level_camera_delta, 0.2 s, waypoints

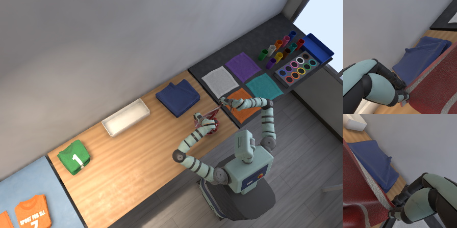R 471 1665 808, -10 99 11, -68 -15 72, 2, tips 11 27 105, 18 41 105, 4 43 106. L 281 1662 680, -8 99 13, 52 15 -84, 0, tips 12 -34 104, 18 -40 105, 3 -41 105. Base. Camera 2662, 5 92 39, 100 -5 0

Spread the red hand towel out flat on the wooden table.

R497478498502501502498t507541477i497475485m501485491 L497479498503501501500t506464478i497523486m502512493 B500500500
